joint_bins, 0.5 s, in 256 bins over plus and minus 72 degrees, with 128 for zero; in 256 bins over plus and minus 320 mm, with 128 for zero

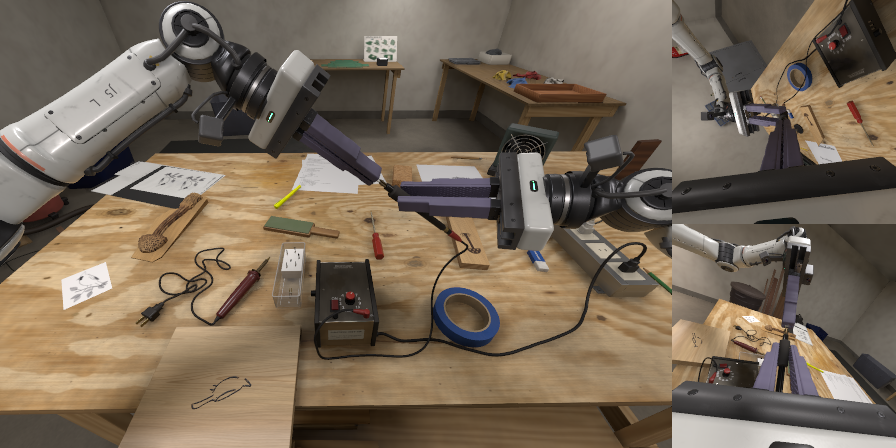R joints 45 62 -37 112 -56 42 -65, 497 -108 247, 35 92 -20, 91 -28 29, 18. L joints 87 26 -62 80 -63 74 -151, 506 -49 281, -6 -80 -59, 40 53 -75, 1. Torso joints 390. Base. Head 0 39. Camera 156 0 470, 78 0 -63, 0 -100 0

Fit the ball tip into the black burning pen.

128 128 128 128 128 128 128 0 126 125 126 128 125 124 129 0 128 128 128 128 128 128
